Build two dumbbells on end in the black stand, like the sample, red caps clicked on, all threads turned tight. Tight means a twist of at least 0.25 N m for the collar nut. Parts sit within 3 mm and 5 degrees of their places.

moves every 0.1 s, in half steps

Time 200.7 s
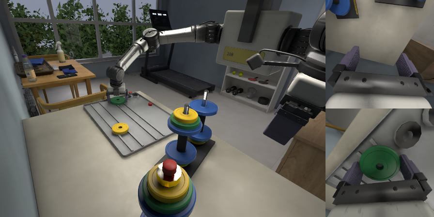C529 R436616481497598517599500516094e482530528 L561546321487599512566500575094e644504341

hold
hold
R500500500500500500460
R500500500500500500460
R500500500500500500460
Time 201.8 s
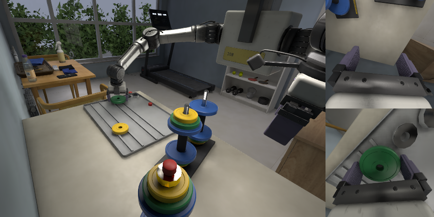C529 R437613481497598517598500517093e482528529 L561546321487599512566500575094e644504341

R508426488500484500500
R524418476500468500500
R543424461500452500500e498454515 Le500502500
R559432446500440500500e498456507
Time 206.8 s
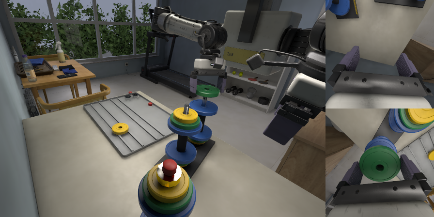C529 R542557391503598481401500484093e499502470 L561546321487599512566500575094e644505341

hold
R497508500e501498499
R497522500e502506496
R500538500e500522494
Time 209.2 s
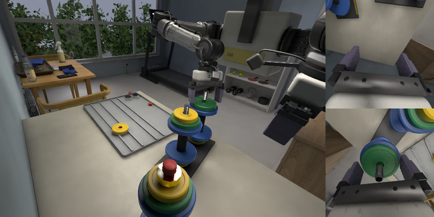C529 R542567391503598481401500484094e499507469 L561546321487599512566500575094e644505341

hold
hold
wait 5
R500488503
R500470506
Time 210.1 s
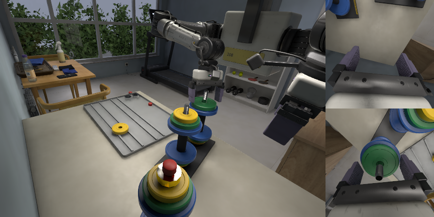C529 R542566391503598481401500484094e499507469 L561546321487599512566500575094e644505341

R498442507499500501500
R497420506e499454511
R491418505500502500500e499450514
R484430504497506500500e496458520
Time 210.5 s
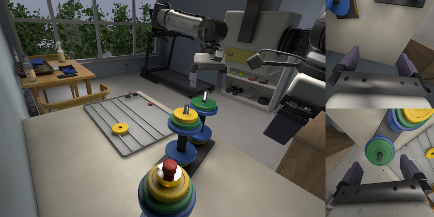C529 R541551392503598480401500485094e499498472 L561546321487599512566500575094e644504341

R467456506494510500500
R449482509493512498496
R424514512492516500500
R407540514489522499500
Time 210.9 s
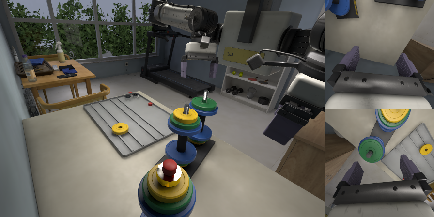C529 R530546394501597475400500494094e494497479 L561546321487599512566500575094e644505341

R399560517489524499500
R399568517487524501500e469538555
R399574517486526502500
R400576515486526502500
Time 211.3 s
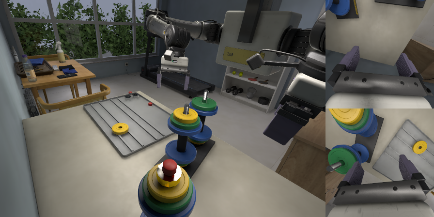C529 R508560398495594466401500513090e488506491 L561546321487598512566500575094e644505341

R402578517487526504500
R402576517487526504500
R400574515486524505500
R400576515486524505500
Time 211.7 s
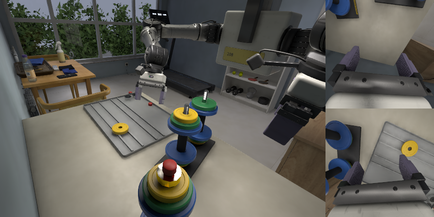C529 R486577401486590458405500532090e484517499 L561546321487599512566500575094e644505341

R402576517487526506500
R403576515487526506500
R407576514487524506500e504544507
R416574515490524507500
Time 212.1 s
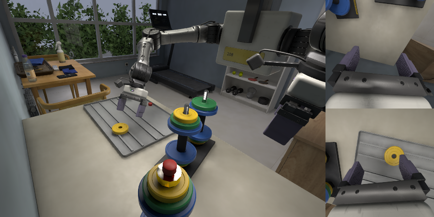C529 R465594405474585454413500549090e484528503 L561546321487599512566500575094e644504341

R436568510491518505500
R459562505493512504500
R479544503497508503500
R492528500
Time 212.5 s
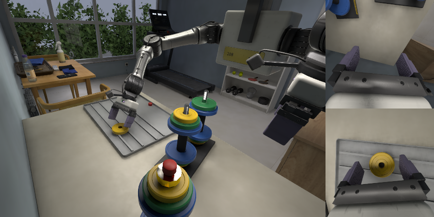C529 R455607407467582453418500558090e486536501 L561546321487599512566500575094e644504341

R499512499
R500504500
hold
hold
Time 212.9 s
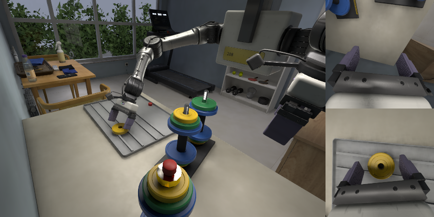C529 R455609407467582453419500558090e487537501 L561546321487599512566500575094e644504341

R500506497
R500512497499502501500
R500518497
R500522500
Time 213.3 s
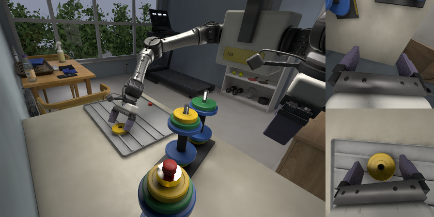C529 R454611406466581453419500559090e487539500 L561546321487599512566500575094e644504341

R500520500
R500512500
R500506500
hold
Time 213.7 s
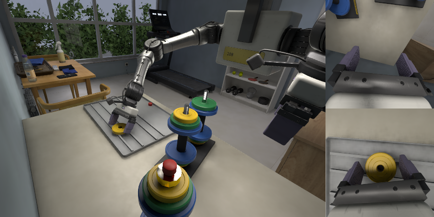C529 R454614406466581453419500559090e488541499 L561546321487599512566500575094e644504341

hold
R500500500500500500460
R500500500500500500460
R500500500500500500460
R500500500500500500460
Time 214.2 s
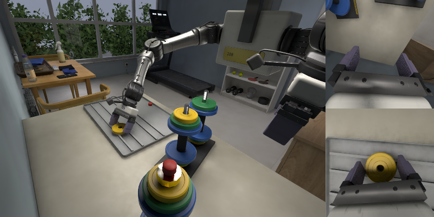C529 R454614406466581453419500559077e488541499 L561546321487599512566500575094e644504341

R500500500500500500460
R500500500500500500490
R500500500500500500490
R500500500500500500490
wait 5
R500486500
R501468499
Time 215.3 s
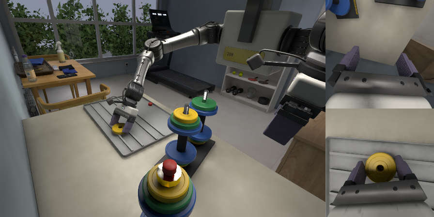C529 R455614407466582453419500559073e488540499 L561546321487599512566500575094e644504341

R507440496500502500500
R517416495500506500500
R540404491499510499500
R563404486499514499500e490450504
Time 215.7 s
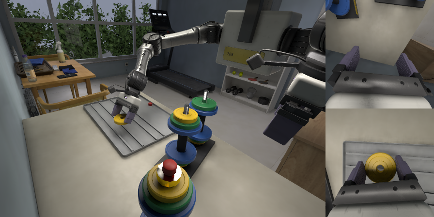C529 R459599406464582455422500562073e485532503 L561546321487598512566500575094e644504341

R581410482500516500500e495454488
R591414482500518500500e500458476
R596418480500518500500e503462473
R597420479500516500500e507462461
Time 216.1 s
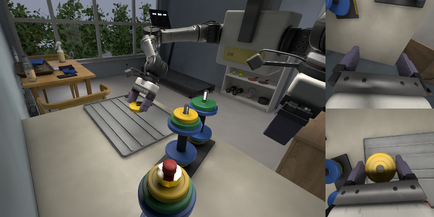C529 R478580402459582460430500572073e485523499 L561546321487599512566500575094e644505341

R597422479500516500500e512464454
R597420479500518500500e515458448
R597422479499518501500 Le497496500
R599424480500516500500
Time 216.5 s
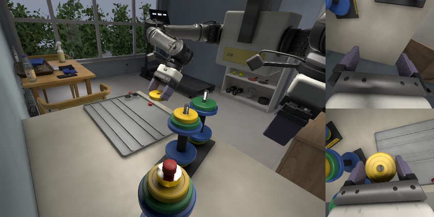C529 R499564398454582466440500580073e488515488 L561546321488599512566499575094e644504341

R599420480499516499500
R600424479500516500500
R601430481500516500500
R601440481500516500500
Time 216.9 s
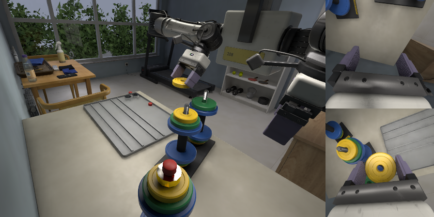C529 R521549394450582471450500586073e496506474 L561546321487599512566500575094e644504341

R590460483500514500500
R577482484500512500500
R556510490500510500500e536490459
R537528493e527486473
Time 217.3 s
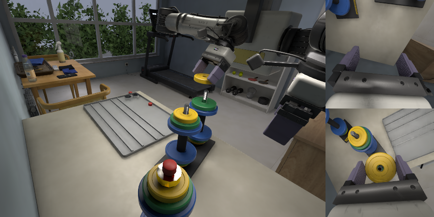C529 R537545391448582476458500591073e506503462 L561546321487599512566500575094e644504341

R519532497500504500500e516498482
R507524499e508508490
R501512499e500502500
hold
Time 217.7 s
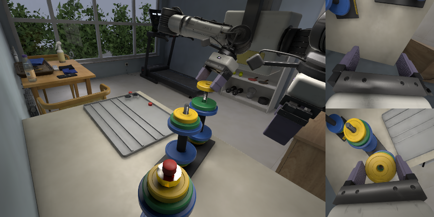C529 R540551391447582477460500592073e508503459 L561546321487599512566500575094e644504341

hold
hold
hold
R501500501500498497500
R501504501500498494500
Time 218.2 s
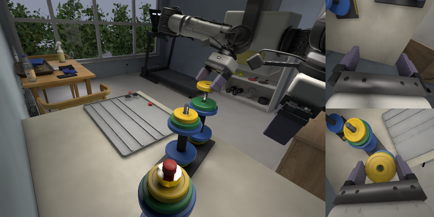C529 R540551391448582477459500591073e507503460 L561546321487599512566500575094e644504341

R501508501
R500512500
R500512500
R500510500
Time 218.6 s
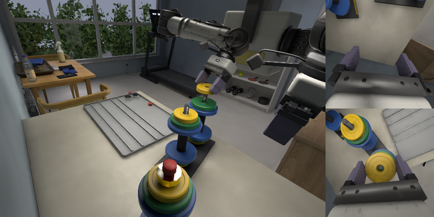C529 R540554391449583477459501591073e507505460 L561546321487599512566500575094e644504341

R500506500
R501504499
hold
hold
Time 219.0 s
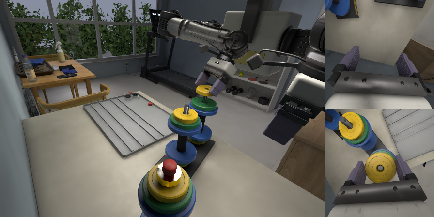C529 R540555391449583477459501591073e507506460 L561546321487599512566500575094e644504341

hold
R501516501
R500534500
R500538500
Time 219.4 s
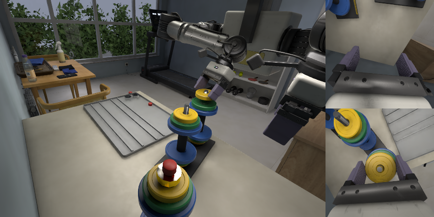C529 R540560391449583477459501591073e507508459 L561546321487599512566500575094e644504341

R500530500
R500520500
R501520501
R501506501
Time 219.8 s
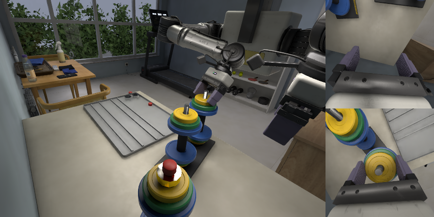C529 R540565391449583477459500591073e507511459 L561546321487599512566500575094e644504341

R500502500500500500517
hold
hold
hold
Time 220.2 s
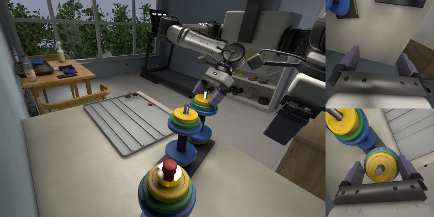C529 R540565391449583477459501591090e507512459 L561546321487599512566500575094e644504341

hold
hold
L500500500
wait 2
R507490505
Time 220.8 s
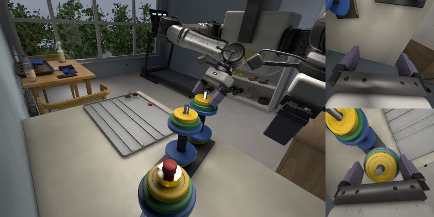C529 R540565391449583477459500591090e507512459 L561546321487599512566500575094e644504341

R515476508
R518458508501500499500
R515446511
R501438518503498497500
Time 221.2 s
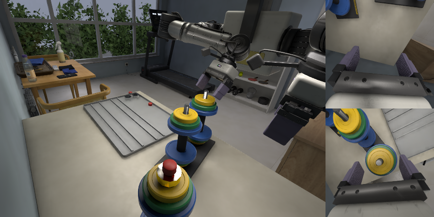C529 R543556393450583477459500591090e508507459 L561546321487599512566500575094e644504341

R480444529503498494500
R458460543502496493500
R442482558503496492471
R432504573506496489500
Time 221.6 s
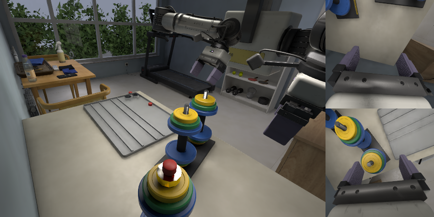C529 R535548402455586478457500590090e499503470 L561546321487599512566500575094e644504341

R424522583506494489500
R421538586506494489500
R421548586506494489500e452524614
R423550581506494489500
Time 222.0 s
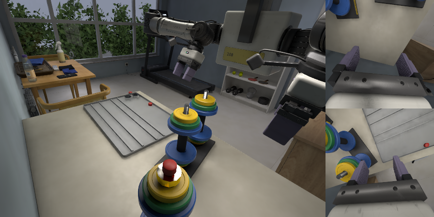C529 R519555420463591480453500588061e486508494 L561546321487598512566500575094e644504341

R423554581508494488500
R425556582508494488500
R425554582508496490500
R424554580508496490500
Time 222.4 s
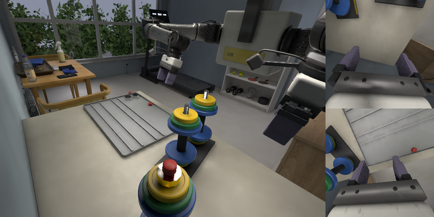C529 R502567438472595483449500586061e481514520 L561546321487598512566500575094e644504341

R424556580508494488500
R425554582506494489500
R425554582508494490500
R424554583508494490500e516512580
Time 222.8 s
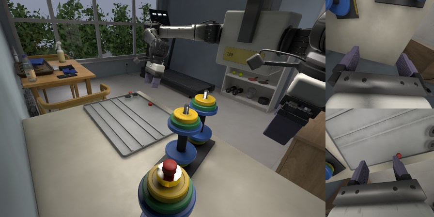C529 R486579456481597488445500583061e483520541 L561546321487598512566500575094e644504341

R425554582506494489500e517506566
R425554582508494490500
R424554583509494489500
R424554583509496489500
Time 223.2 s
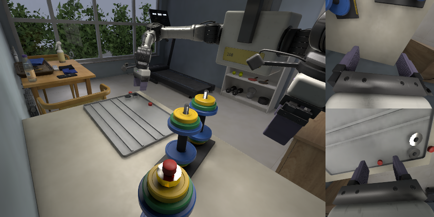C529 R469591474490599492441500581061e487522555 L561546321487598512566500575094e644504341

R424554580508496490500
R429554576508494490500
R434558571508494490500
R449558554506496495500
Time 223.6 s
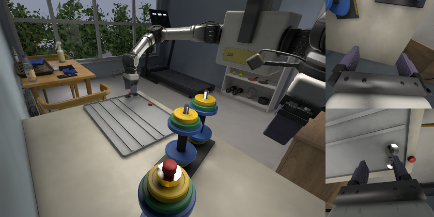C529 R453603491498600498438500579061e489525559 L561546321487598512566500575094e644504341

R466554537504496496500e498512489
R482542519
R493526507
R499514501
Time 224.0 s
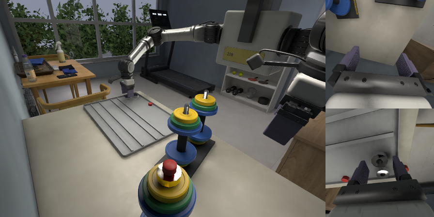C529 R448612496500600500437500577061e488528557 L561546321487599512566500575094e644504341

R500504500
hold
hold
R501504499
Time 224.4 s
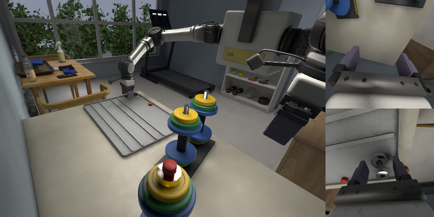C529 R448613496500600500437500577061e488528556 L561546321487599512566500575094e644504341

R504510499
R504516499
R501520499
R500520500
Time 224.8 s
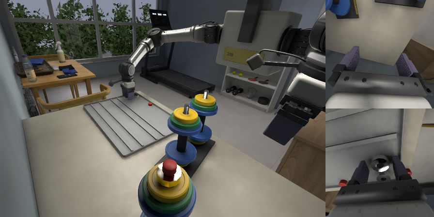C529 R449617496500600500437500577061e488530555 L561546321487599512566500575094e644504341

R500516500
R500512500
R500508500
hold
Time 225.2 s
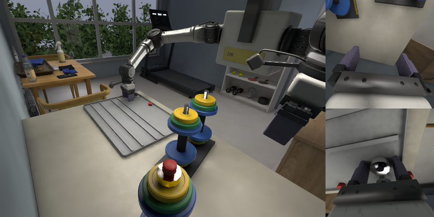C529 R449619496500600500437500578061e488531554 L561546321487599512566500575094e644504341

hold
R500500500500500500460
R500500500500500500460
R500500500500500500460
R500500500500500500460
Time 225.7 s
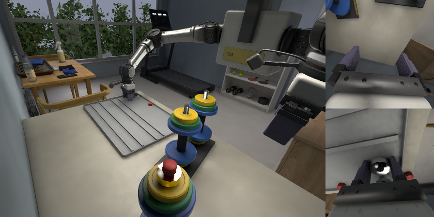C529 R449619496500600500437500578044e488531554 L561546321487599512566500575094e644504341

R500500500500500500460
R500500500500500500490
R500500500500500500490
R500500500500500500490
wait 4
R500486500
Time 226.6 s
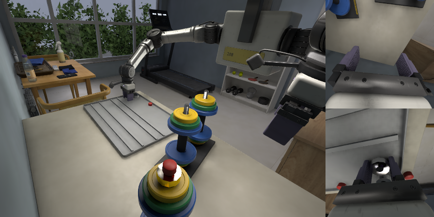C529 R449619496500600500437500577043e488531554 L561546321487599512566500575094e644504341

R501470499
R505448493500498500500
R513432485
R533426465500496500500
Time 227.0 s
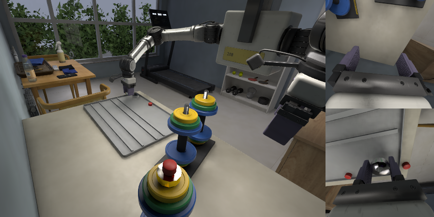C529 R451607493500600500436500577043e488527558 L561546321487598512566500575094e644504341

R552432444500492500500e495474494
R568442430501490499500e488478475
R577450421501490499500e487486468
R579456417500490500500e485492457
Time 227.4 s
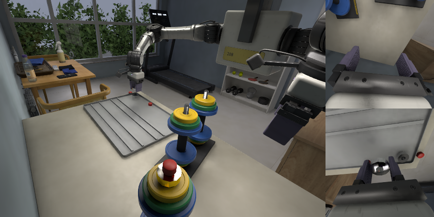C529 R467594478499600500430499572043e487523554 L561546321487599512566500575094e644504341

R580460416499490499500e483488445
R582460415499490499500
R579458414500492500500
R575458413500492500500
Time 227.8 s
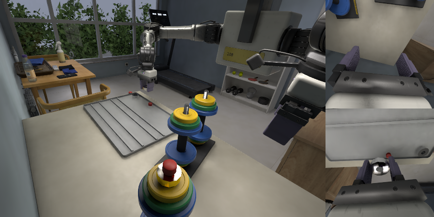C529 R484586459499600500426499567043e483521541 L561546321487599512566500575094e644504341

R571458408500490497500
R567456404500490497500e492482405
R562456402500490500500e498476397
R555458401499490501500
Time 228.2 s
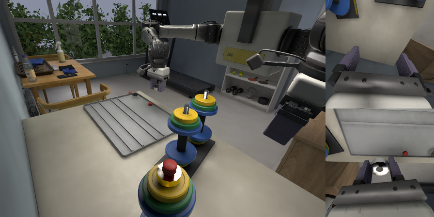C529 R498576438500600500421500561043e481517520 L561546321487599512566500575094e644504341

R551458396500490500500
R547458395500490500500
R543456393500490500500
R536458391500492500500e535476393
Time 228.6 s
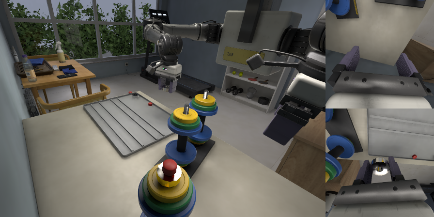C529 R508567415500600501417500555043e485514496 L561546321487599512566500575094e644504341

R532458390497492500500
R528458388497490500500
R525458388500490500500
R524458386500490500500
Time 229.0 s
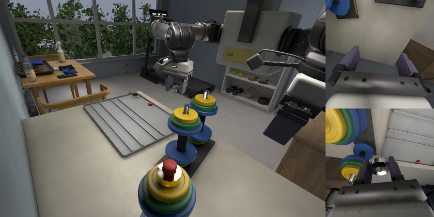C529 R514558391501600501413500549043e496510473 L561546321487599512566500575094e644504341

R521460386499490501500
R519464393499490501500e586482408
R519468402499492501500e596484407
R515482419499494501500e593496424
